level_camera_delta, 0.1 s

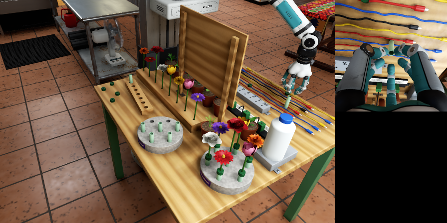R 620 664 1040, 0 100 0, -28 0 -96, 30, tips 0 -23 147, 22 -7 146, 14 19 147, -14 19 146, -22 -7 146. Base. Camera 1578, 1 61 79, 100 -1 0

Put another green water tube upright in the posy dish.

R500515499500500500501t500500500i500500500m500500500r500500500l500500500 B500500500
